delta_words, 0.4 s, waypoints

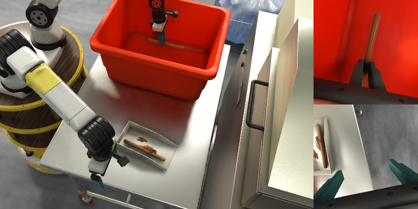R -131 935 342, 0 100 0, -28 0 -96, 110. L 75 1075 1095, 15 99 -5, -28 0 -96, 14. Camera 1982, 3 84 55, 100 -4 0

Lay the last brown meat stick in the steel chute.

R right 0 tipaway 0 L left 19 up 134 near 77 cw 1 close 2
